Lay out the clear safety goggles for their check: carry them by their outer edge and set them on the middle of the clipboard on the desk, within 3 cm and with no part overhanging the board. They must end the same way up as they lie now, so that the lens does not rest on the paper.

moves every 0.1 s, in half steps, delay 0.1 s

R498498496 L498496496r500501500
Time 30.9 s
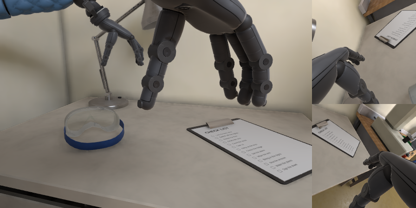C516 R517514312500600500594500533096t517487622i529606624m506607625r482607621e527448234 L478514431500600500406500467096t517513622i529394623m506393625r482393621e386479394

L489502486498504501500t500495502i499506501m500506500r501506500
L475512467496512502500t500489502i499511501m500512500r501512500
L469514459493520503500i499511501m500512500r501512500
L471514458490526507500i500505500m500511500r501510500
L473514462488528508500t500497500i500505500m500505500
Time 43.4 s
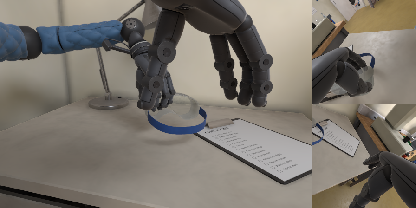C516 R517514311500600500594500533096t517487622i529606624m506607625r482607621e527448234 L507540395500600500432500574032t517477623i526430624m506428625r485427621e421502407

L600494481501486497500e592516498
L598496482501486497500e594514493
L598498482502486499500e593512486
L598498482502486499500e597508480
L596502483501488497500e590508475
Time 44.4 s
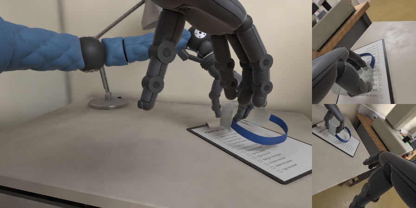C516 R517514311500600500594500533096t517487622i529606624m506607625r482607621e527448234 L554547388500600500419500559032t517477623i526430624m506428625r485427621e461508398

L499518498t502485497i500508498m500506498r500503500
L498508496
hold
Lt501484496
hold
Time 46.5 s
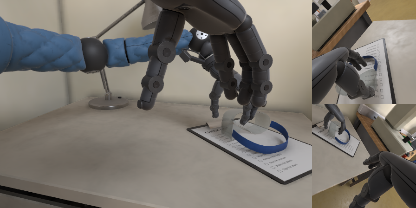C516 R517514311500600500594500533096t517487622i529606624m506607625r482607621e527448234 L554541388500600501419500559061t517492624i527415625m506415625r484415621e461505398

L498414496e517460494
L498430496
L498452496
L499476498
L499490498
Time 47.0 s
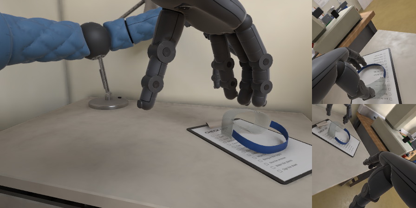C516 R517514311500600500594500533096t517487622i529606624m506607625r482607621e527448234 L554523388500600501419500559062t517493624i527415625m506414625r484415621e464497398

hold
hold
hold
hold
hold
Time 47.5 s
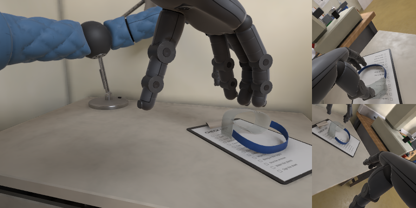C516 R517514311500600500594500533096t517487622i529606624m506607625r482607621e527448234 L554523388500600501419500559062t517493624i527415625m506414625r484415621e464497398

hold
hold
hold
hold
hold
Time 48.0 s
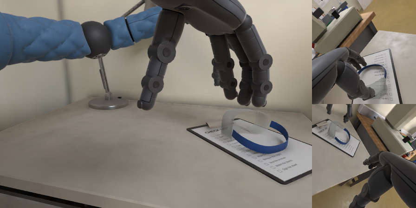C516 R517514311500600500594500533096t517487622i529606624m506607625r482607621e527448234 L554523388500600501419500559062t517493624i527415625m506414625r484415621e464497398

done
